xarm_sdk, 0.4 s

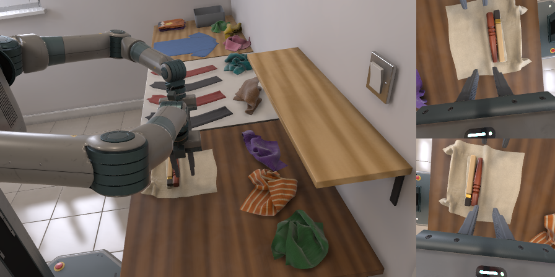R 572 46 830, -1 23 -97, 100 -2 -2, 38. L 574 224 831, -3 -22 -97, -100 2 2, 39. Base. Camera 643 -810 1528, 2 83 -56, 99 -10 -11
right.set_servo_cartesian([572.4, 45.9, 830.2, -178.9, -13.2, 88.6])
right.set_gripper_position(252)
left.set_servo_cartesian([573.7, 224.2, 830.7, 178.6, -12.8, -90.7])
left.set_gripper_position(256)
base.move(0.0, 0.0, 0.0)

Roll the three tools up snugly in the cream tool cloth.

right.set_servo_cartesian([542.2, 48.0, 831.8, -180.1, -10.7, 71.5])
right.set_gripper_position(272)
left.set_servo_cartesian([544.4, 223.7, 832.6, 180.0, -10.2, -74.4])
left.set_gripper_position(276)
base.move(-0.2, 0.0, 0.0)
